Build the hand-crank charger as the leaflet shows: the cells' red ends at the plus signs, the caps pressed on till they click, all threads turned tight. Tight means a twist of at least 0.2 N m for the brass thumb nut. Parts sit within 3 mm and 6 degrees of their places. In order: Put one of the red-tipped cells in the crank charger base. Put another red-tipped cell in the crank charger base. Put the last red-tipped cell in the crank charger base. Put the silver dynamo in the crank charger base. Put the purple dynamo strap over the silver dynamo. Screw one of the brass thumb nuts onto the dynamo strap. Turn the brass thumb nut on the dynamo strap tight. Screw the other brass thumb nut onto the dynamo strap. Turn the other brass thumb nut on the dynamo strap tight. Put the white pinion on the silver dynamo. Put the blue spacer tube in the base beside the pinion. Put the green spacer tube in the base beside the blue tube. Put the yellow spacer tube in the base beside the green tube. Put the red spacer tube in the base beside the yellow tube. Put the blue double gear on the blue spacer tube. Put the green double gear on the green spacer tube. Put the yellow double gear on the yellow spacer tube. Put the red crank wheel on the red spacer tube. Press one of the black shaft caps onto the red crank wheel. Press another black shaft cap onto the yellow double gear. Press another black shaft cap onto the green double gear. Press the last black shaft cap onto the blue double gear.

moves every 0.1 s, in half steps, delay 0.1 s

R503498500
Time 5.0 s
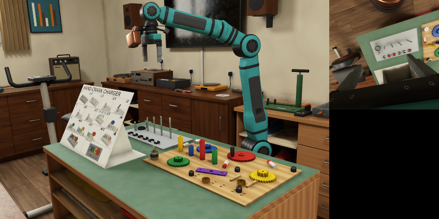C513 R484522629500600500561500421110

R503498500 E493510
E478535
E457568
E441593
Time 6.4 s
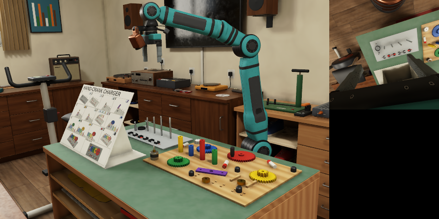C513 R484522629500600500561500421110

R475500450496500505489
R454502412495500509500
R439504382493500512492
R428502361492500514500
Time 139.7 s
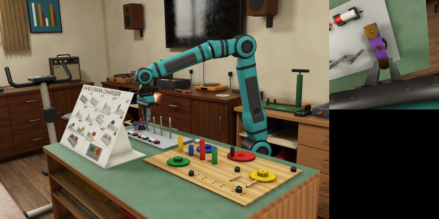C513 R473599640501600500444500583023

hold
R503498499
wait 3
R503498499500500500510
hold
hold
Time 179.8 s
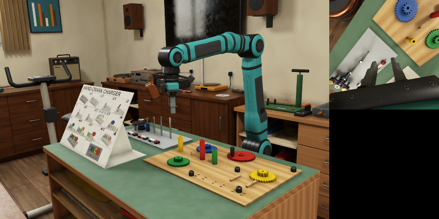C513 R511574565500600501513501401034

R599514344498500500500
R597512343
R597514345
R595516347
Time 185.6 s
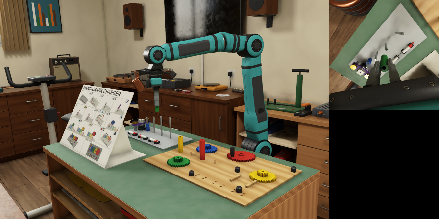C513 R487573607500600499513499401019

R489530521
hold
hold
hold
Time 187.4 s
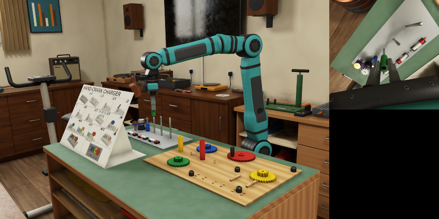C513 R484579613500600500513500401019

R502510500
R502510500
R502510500
R502510500
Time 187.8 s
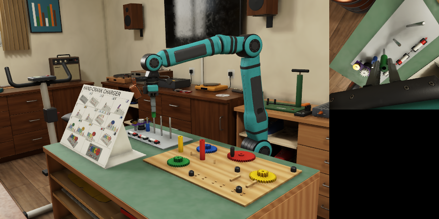C513 R484582613500600500513500401019

R504508501
hold
hold
R502498500
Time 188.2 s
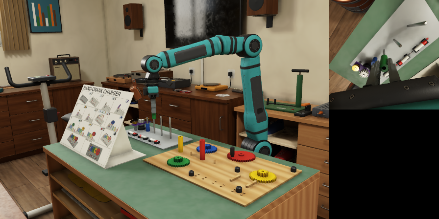C513 R484583613500600500513500401019

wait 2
R502518500
R502538500
R502562500
R502570500
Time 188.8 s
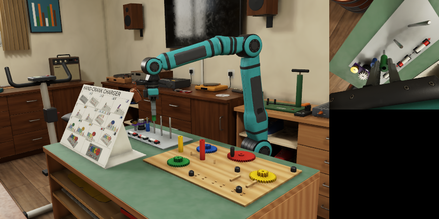C513 R484588613500600500513500401018

R502572500
R502566500
R502550500500500502500
R502534500
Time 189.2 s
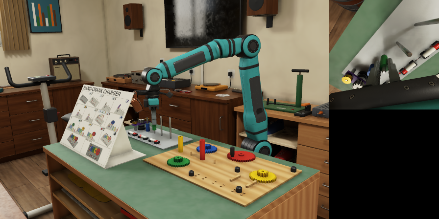C513 R484600613500600500513500401018

R504516501
hold
R502500500
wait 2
R502500500500500500510
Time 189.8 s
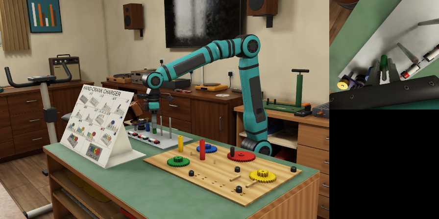C513 R484602613499600500513500401018

R502498500
hold
hold
hold
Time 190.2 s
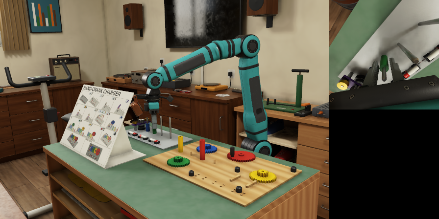C513 R484602613499600500513500401028

hold
R502472500
R502444500
R504408501
R506392497
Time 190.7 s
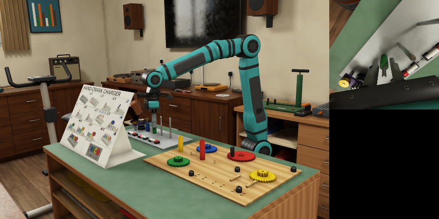C513 R484597613499600500513500401028

R514392474
R526408445500500500503
R543440405
R559470375
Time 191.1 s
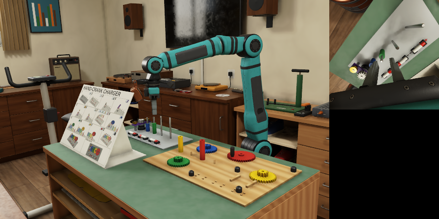C513 R486581608499600500513500401031

R568496352
R573512344
R573518342
R571522344498500498503
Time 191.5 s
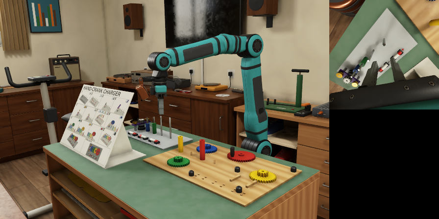C513 R497580585499600500513501401031

R571522344
R569522348
R565522363
R554520384
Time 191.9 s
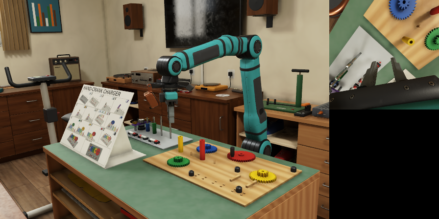C513 R508584559500600500513501401034

R539524418
R523528451
R511522479
hold
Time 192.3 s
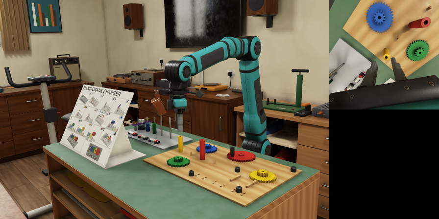C513 R514588546500600500513500401034

hold
hold
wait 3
R499498504
hold
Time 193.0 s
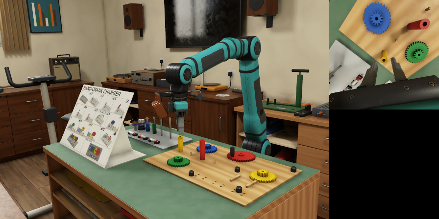C513 R514589545500600500513500401034

hold
hold
hold
R500520502
R502542502
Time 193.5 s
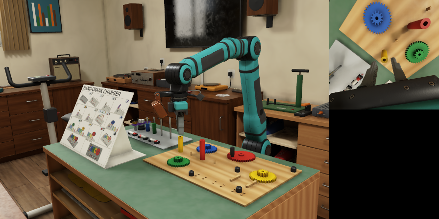C513 R514589546500600500513500401034

R502556502
R502550502
R502532502
hold
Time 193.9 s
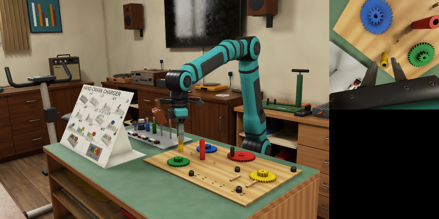C513 R514597546500600500513500401034

hold
hold
hold
R500498502500500500466
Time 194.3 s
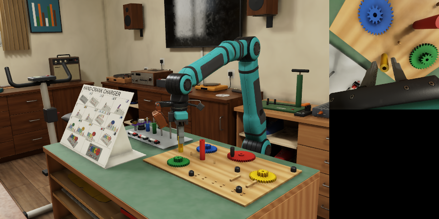C513 R514599546500600500513500401034

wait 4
R502498502
hold
hold
R502470502
R499442506
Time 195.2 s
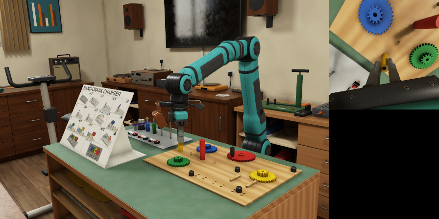C513 R514599546500600500513500401019

R493410525
R481398552
R467408593
R453426627
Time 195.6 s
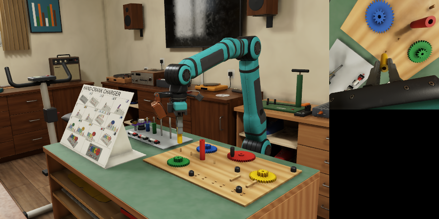C513 R512585550500600500513500401019

R445444652
R442454664
R442458666
R442460662
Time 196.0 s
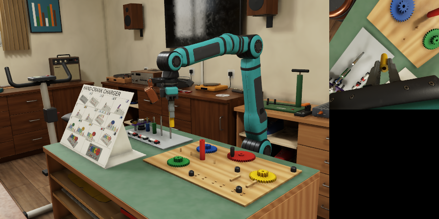C513 R504576574500600499513499401019

R446462648
R455470627
R468488593
R480506560
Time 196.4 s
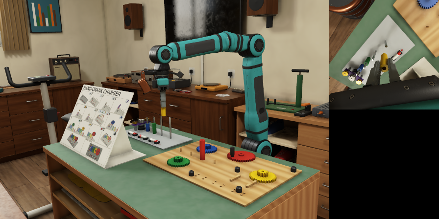C513 R495571597500600499513499401019

R490512529
hold
R501502504
hold
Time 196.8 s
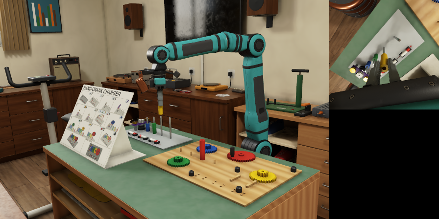C513 R493572603500600500513500401018

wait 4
R502496498
hold
hold
hold
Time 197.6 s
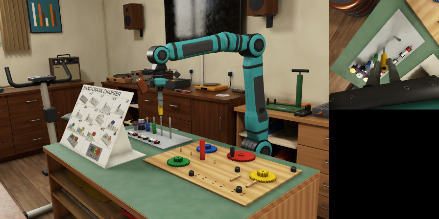C513 R493572603500600500513500401018

R502498500
R502500500
R504502501500500502500
R504504501
R504506501
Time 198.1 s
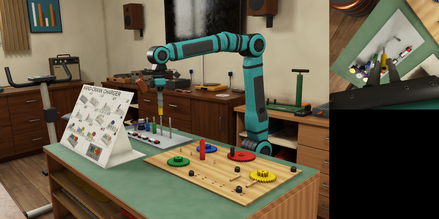C513 R493573603500600500513500401018

R502508500
R502510500
R502510500
R502510500
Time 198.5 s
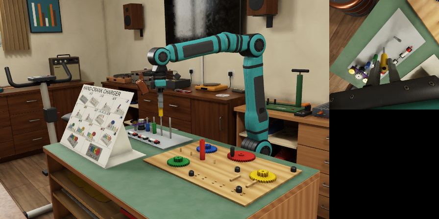C513 R493575603499600500513500401018

R502510502
R502512500
hold
hold
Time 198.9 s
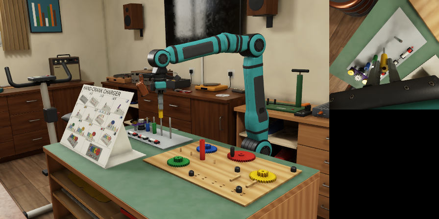C513 R493577603499600500513500401018

hold
hold
R502520500
R502544500
R502568500
